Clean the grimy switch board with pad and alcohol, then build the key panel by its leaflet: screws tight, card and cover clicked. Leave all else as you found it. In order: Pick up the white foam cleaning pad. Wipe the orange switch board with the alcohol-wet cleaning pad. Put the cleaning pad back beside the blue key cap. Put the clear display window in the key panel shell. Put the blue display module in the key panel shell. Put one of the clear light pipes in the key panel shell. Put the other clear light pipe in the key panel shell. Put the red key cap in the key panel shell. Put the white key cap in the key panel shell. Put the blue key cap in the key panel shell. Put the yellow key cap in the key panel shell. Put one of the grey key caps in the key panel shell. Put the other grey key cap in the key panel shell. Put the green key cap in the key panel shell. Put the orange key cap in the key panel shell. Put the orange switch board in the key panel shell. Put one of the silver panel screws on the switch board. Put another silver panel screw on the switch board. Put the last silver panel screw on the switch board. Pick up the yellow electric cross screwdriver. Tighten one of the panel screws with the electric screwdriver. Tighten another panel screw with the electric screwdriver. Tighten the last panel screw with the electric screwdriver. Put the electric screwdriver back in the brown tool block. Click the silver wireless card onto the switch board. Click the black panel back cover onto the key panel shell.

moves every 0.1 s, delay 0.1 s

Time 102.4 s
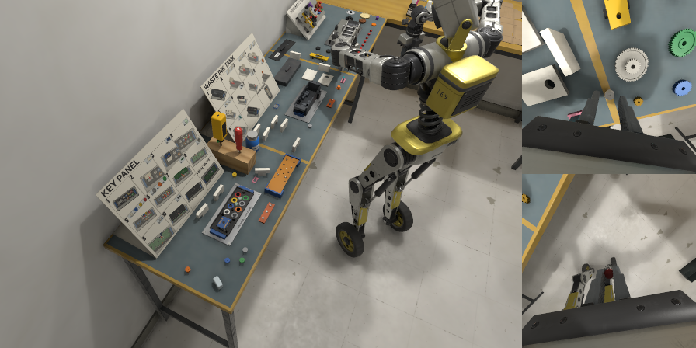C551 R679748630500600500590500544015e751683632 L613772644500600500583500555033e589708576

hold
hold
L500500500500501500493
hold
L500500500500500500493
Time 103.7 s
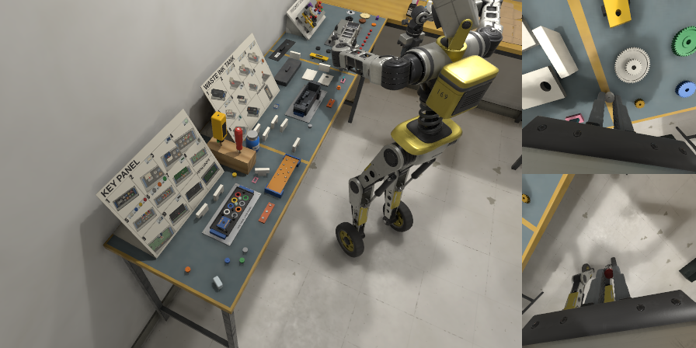C551 R679748630500600500590500544015e751683632 L613774644500600500584500554015e590708576

R500482500 L499482500
R500467500 L498471497
R500455500 L497465492500499500500
R500446500 L489467476500496500500e468486484
R500444500 L480472459500493500500
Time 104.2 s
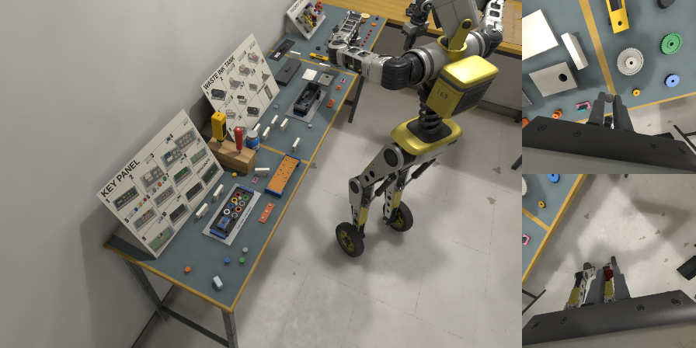C551 R680728630500600500590500544015e752676631 L611759639500600501582500557015e581703573

R499449499 L475476449499491500500
R500458499e496481498 L474479447499490500500
R500471501e497485498 L477482451499491500500
R500483501 L481485458499493499500
R500493500 L486489470499495499500
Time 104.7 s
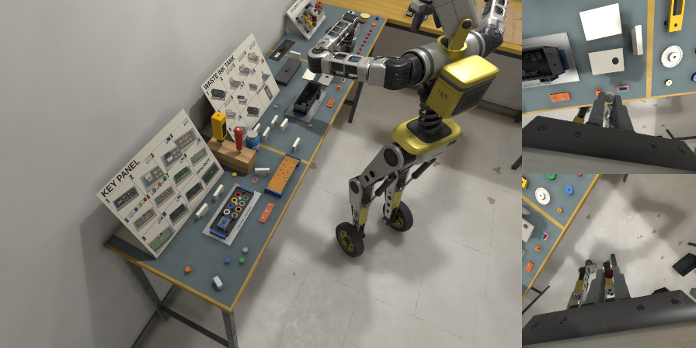C551 R679709630500600500590500544015e750667630 L598748613500600501572499569015e560700552

L491494482499497500500
L496498492
hold
L500500499
R500500500
L500500500
B500500503
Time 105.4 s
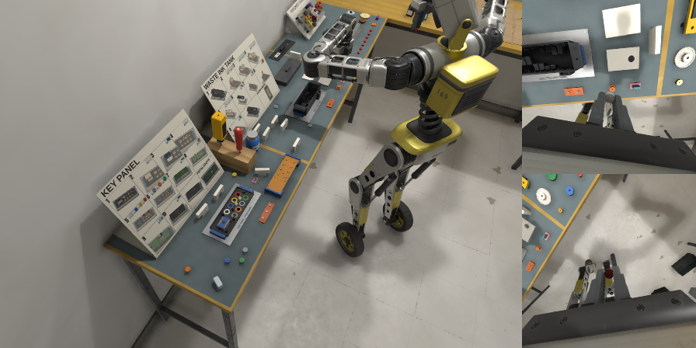C551 R679708630500600500590500544015e750667630 L596746608500600500571500571015e557699548

B500500508
B500500514
B500500520
B500500526
R499500500 B500500531
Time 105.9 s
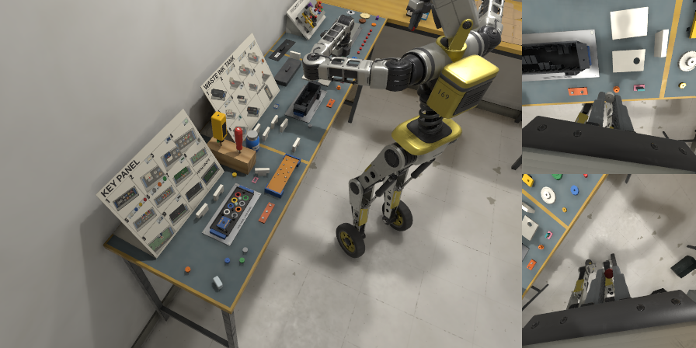C551 R675708630500600500588500548015e746667632 L593746605500600500568500574015e556700543

L499500499 B500500536
B500500542
B500500547
B500500552
B500500556
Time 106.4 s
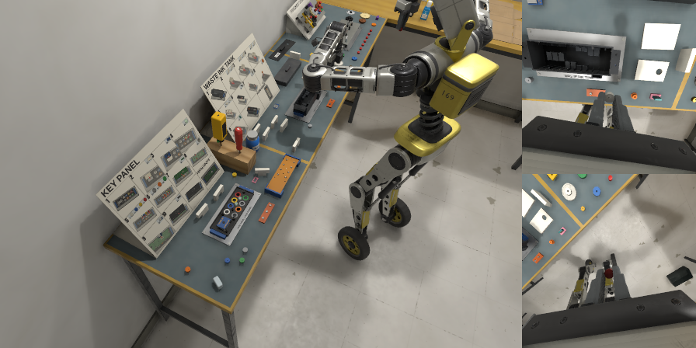C551 R660708629500600500580500560015e730667642 L582746592500600500556500583015e555699525

B500500560
B500500564
B500500568
B500500572
B500500575
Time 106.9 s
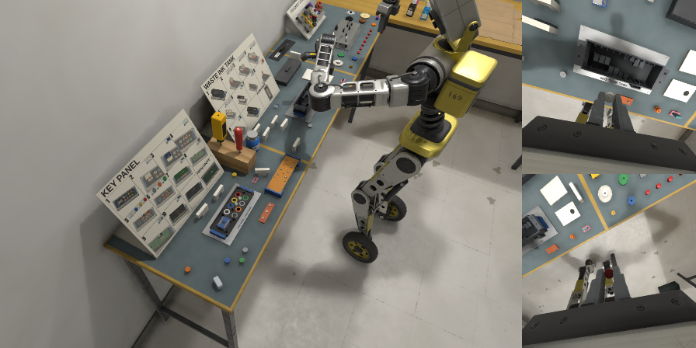C551 R634708621500600500562500579015e695667652 L568746565500600500533500594015e561700490

R499500499 L500500499500499500500 B500500577
B500500579
B500500581
B500500583
B500500584
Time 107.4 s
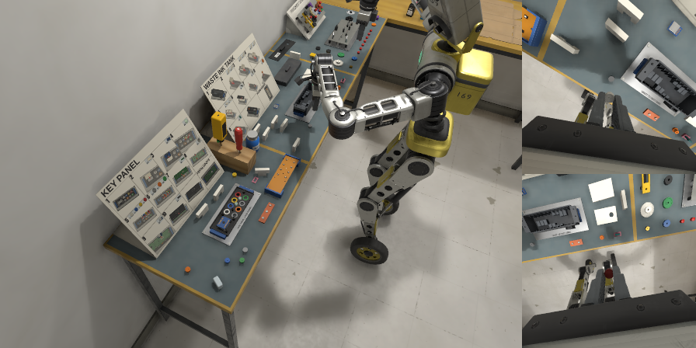C551 R610708606500600500538500592015e664667653 L562746535500600500506500600015e573700463

B500500585
B500500585
B500500585
B500500585
B500500584
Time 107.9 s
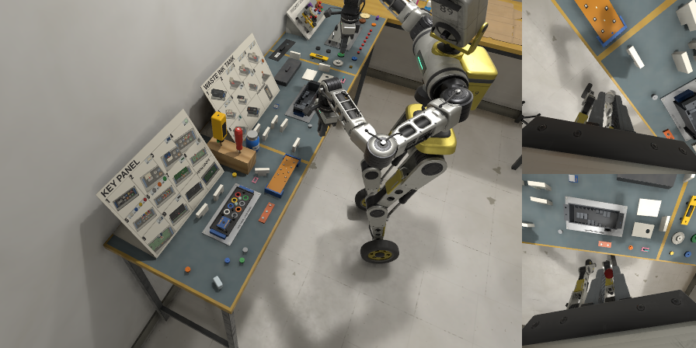C551 R589708581500600500507500600015e624667642 L566746498499600500474500596015e599700434

B500500582
B500500581
B500500579
B500500576
B500500573
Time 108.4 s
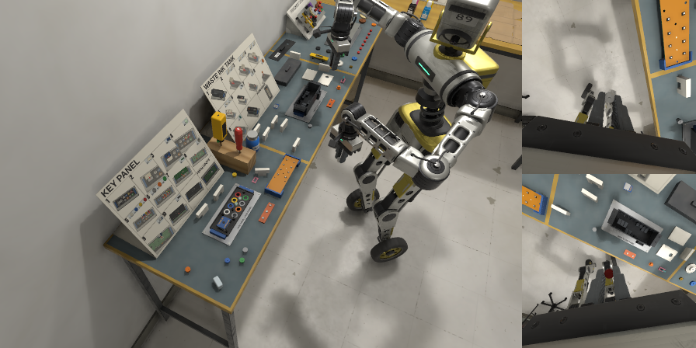C551 R575708549500600500473500596015e586667616 L582746462499600500443500582015e638700412

R500500501 B500500570
B500500567
B500500564
B500500559
L499500500 B500500555
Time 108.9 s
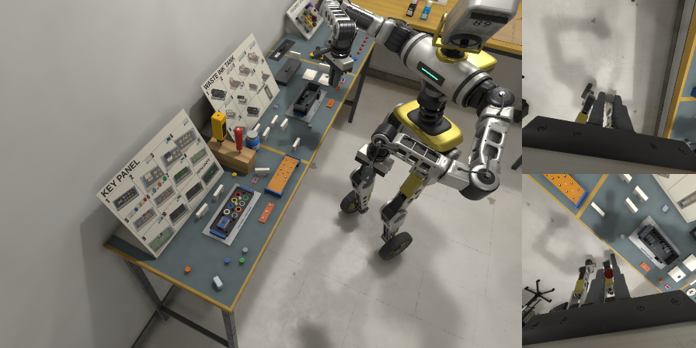C551 R573708522500600500449500586015e567667591 L602746440499600500424500565015e668700406

B500500550
B500500545
B500500540
B500500535
R500500501 L500500501 B500500529
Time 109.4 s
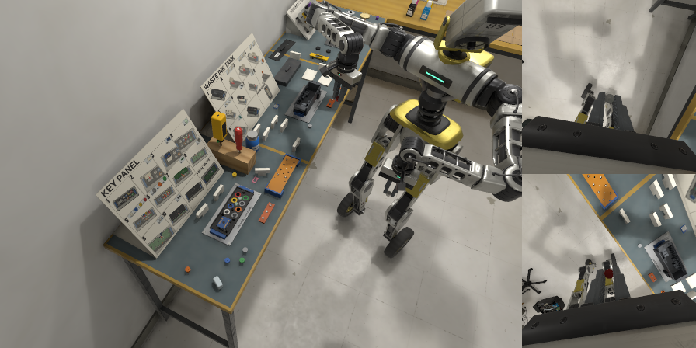C551 R576708504500600500435500576015e558667572 L618746429500600500414500550015e688700407

B500500524
B500500518
L499500500500501499500 B500500512
B500500506
L499500500500500500500 B502500502
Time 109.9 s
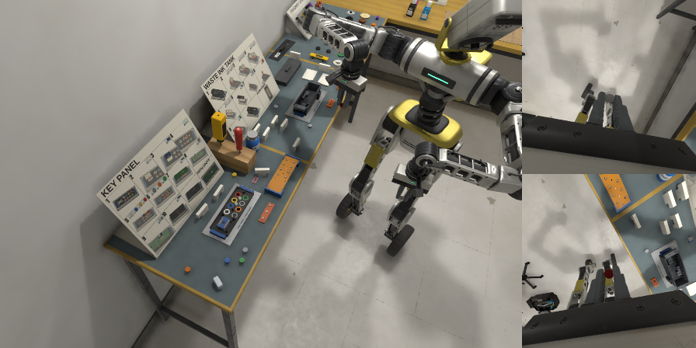C551 R578708498500600500430500571015e556667565 L625746425500600500410500545015e694700407

B508500500
R499500500 L500500500 B516500500
B525500500
B533500500
B540500499
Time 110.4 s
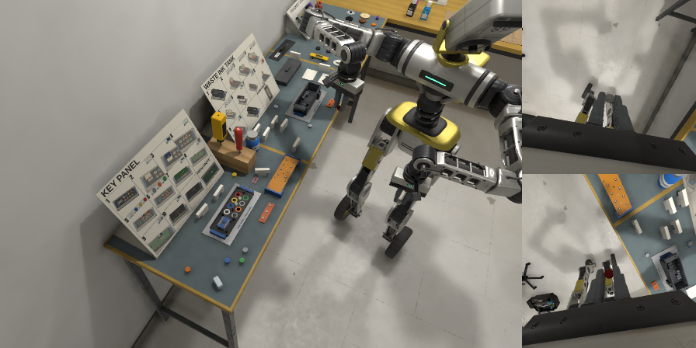C551 R573708493500600500429500571015e551667560 L621746421500600500410500544015e690700403

B547500499
B553500499
B558500500
B563500500
B566500499
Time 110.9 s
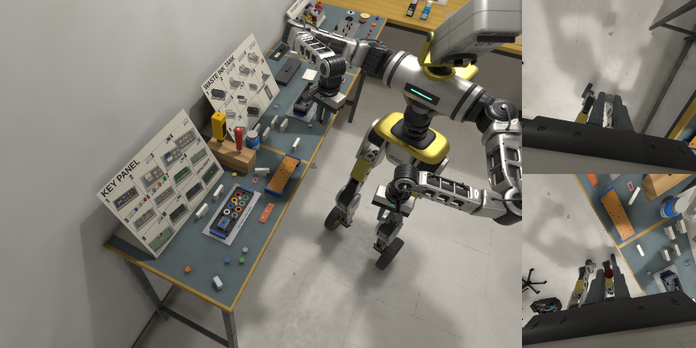C551 R554708474500600500430500571015e533667541 L602746402500600500410500544015e671700384

B568500499
B570500499
B570500499
B569500499
B567500499
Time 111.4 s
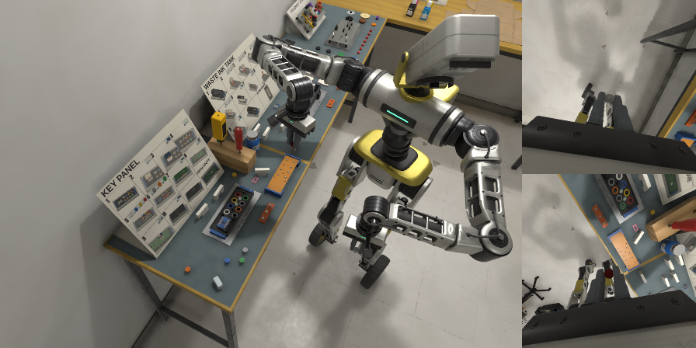C551 R525708445500600500430500571015e501667510 L572746372500600500411500545015e639700352

B565500499
B561500499
B556500500
B550500500
B544500499
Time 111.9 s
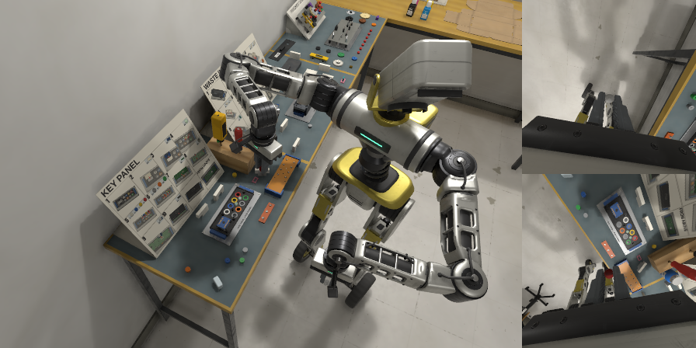C551 R504708423500600500430500572015e482667491 L550746350500600500411500545015e620700332

B537500499
B529500500
B521500500
B513500500
B505500499
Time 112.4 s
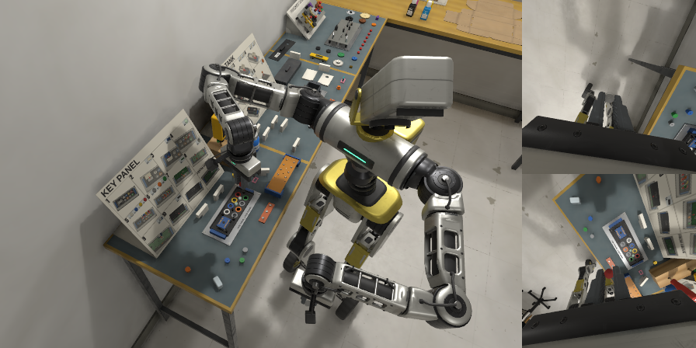C551 R490708409500600500430500572015e468667477 L537746337500600500411500545015e606700318

B500500495
B499500487
B500500477
B501500468
R500500501 B501500460
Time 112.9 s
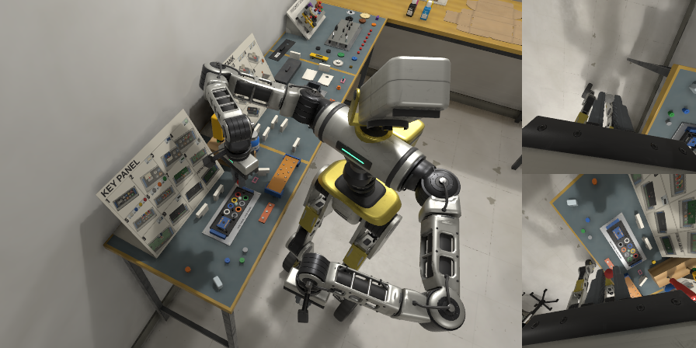C551 R488708414500600500434500575015e471667484 L531746339500600500413500550015e598700317

B500500452
L499500501 B500500445
B500500438
B500500433
B500500428
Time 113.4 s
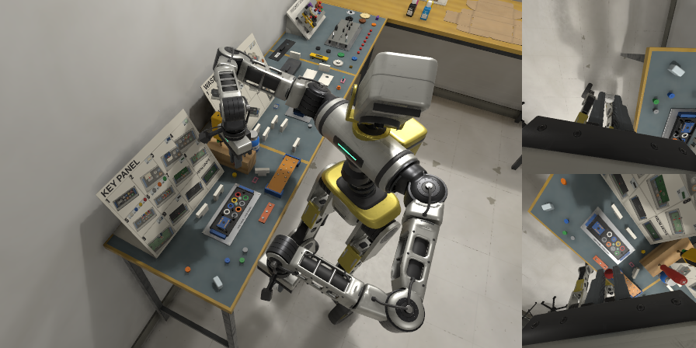C551 R486708435500600500451500587015e484667509 L512746353500600500425500566015e571700318

R500500501 B500500425
B500500422
B500500420
B500500418
B500500419
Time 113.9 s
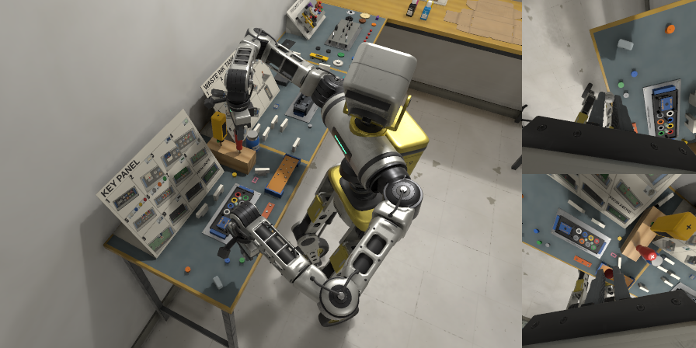C551 R490708466500600500478500598015e510667537 L491746379500600500448500585015e537700329

B500500421
B500500423
B500500426
B500500430
B500500436
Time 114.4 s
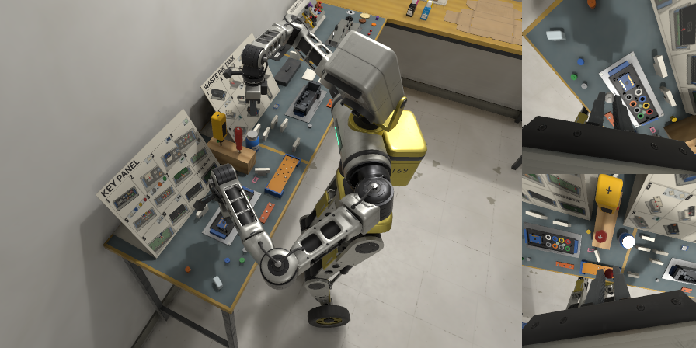C551 R502708493500600500507500600015e541667555 L478746410500600500475500597015e508700348

B500500442
B500500449
B500500456
B500500464
R499500499 L500500499 B500500473
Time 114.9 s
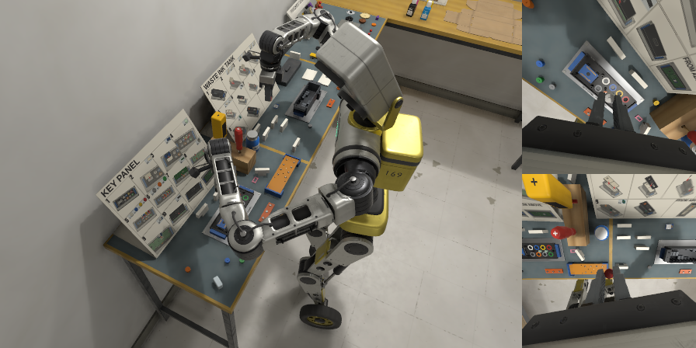C551 R515708510500600500527500596015e564667562 L475746433500600500494500600015e493700365

B500500482
B500500491
L500500499
hold
hold
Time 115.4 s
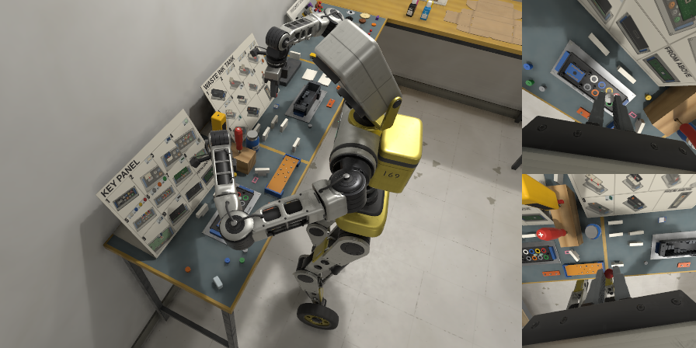C551 R518708513500600500531500595015e568667563 L474746438500600500499500600015e490700368

hold
L500501499
L500505495
L501511490500499500500
L502521483500497500500
L502527478500497500500
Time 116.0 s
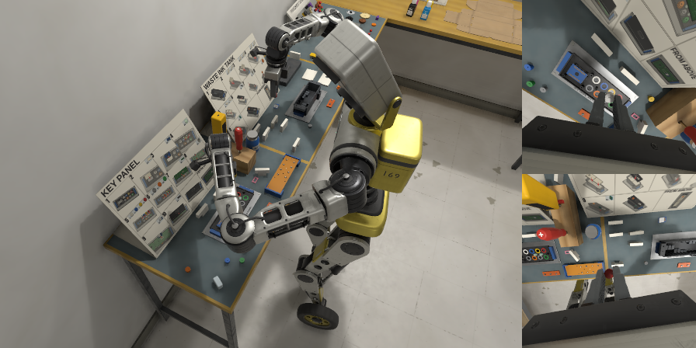C551 R518708513500600500531500595015e568667563 L475748435500600500498500600015e491701365

L502523480500497500500
L501515486
L501507494
hold
hold
